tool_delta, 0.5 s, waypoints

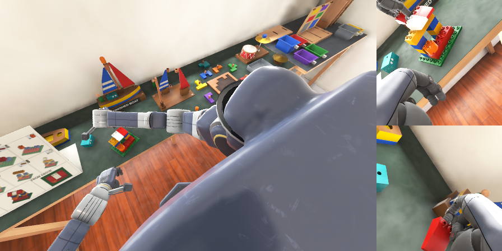R -434 641 387, 1 98 20, -80 -11 58, 26, tips 17 18 108, 16 75 107, 6 44 67, -9 40 59, -21 40 54. L -319 681 96, 0 100 0, 38 0 -93, 42, tips 15 -18 124, 24 -75 125, 6 -76 125, -10 -41 66, -21 -39 60. Base. Camera 725, 0 87 50, 100 0 0

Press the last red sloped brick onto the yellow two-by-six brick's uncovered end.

R534416437508500496485t500516494i502486496m500501497r500501497l500501498 L500500500500500500501t500500500i500500500m500499500r500500500l499500500 B500500500
